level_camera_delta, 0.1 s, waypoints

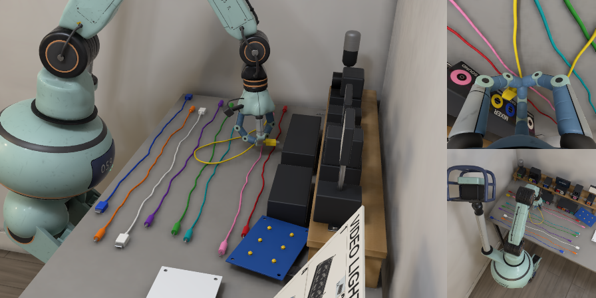R 107 627 1286, 9 100 -2, -14 3 99, 0, tips 0 -5 134, 7 4 134, -6 5 133. Base. Camera 652, 1 45 89, 100 -3 0

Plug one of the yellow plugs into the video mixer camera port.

R502500502500506500510t500515487i480489481m519487482 B500500500
